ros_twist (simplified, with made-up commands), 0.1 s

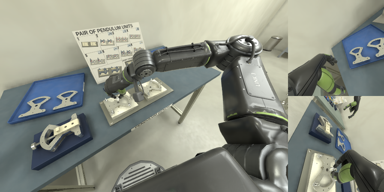R 423 -5 75, 29 3 -96, 24 97 10, 4, tips 15 33 125, 16 58 126, 7 45 64, -10 42 57, -22 41 52. L 419 481 180, 1 0 -100, -96 -26 0, 80, tips 15 1 124, 24 -95 125, 7 -94 125, -10 -40 66, -22 -39 60. Base. Camera 96 -24 408, 64 -22 -73, -33 -94 0

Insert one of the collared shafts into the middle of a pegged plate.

right_twist: {linear: {x: 0.000, y: 0.000, z: 0.000}, angular: {x: 0.00, y: 0.00, z: 0.00}}
right_gripper: {position: 0.000}
right_thumb: {thumb_x: 0.000, thumb_y: 0.000, thumb_z: 0.000}
right_index: {index_x: 0.000, index_y: 0.000, index_z: 0.000}
right_middle: {middle_x: 0.000, middle_y: 0.000, middle_z: 0.000}
right_ring: {ring_x: 0.000, ring_y: 0.000, ring_z: 0.000}
right_little: {little_x: 0.000, little_y: 0.000, little_z: 0.000}
left_twist: {linear: {x: 0.000, y: 0.000, z: 0.000}, angular: {x: 0.00, y: 0.00, z: 0.00}}
left_gripper: {position: 0.080}
left_thumb: {thumb_x: 0.000, thumb_y: 0.000, thumb_z: 0.000}
left_index: {index_x: 0.000, index_y: 0.000, index_z: 0.000}
left_middle: {middle_x: 0.000, middle_y: 0.000, middle_z: 0.000}
left_ring: {ring_x: 0.000, ring_y: 0.000, ring_z: 0.000}
left_little: {little_x: 0.000, little_y: 0.000, little_z: 0.000}
cmd_vel: {linear: {x: 0.000, y: 0.000}, angular: {z: 0.00}}
